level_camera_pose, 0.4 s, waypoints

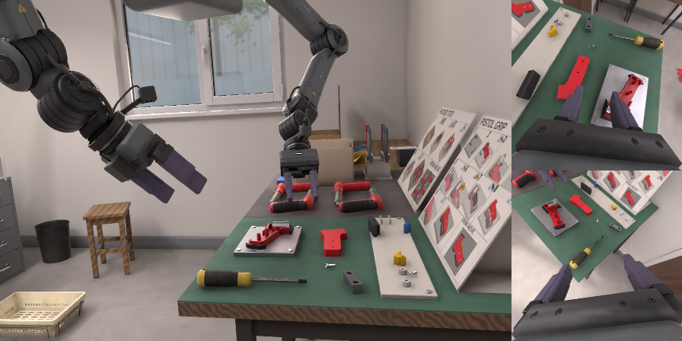R -132 143 695, 64 71 30, 65 -28 -71, 94. L 98 248 1027, -1 73 -68, -100 1 1, 50. Base. Camera 350, -1 17 99, 100 6 0
R467536424564571530565472429094 L524562507499573432400501501050 B500500500

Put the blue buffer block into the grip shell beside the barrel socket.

L558561501529579445411500454041
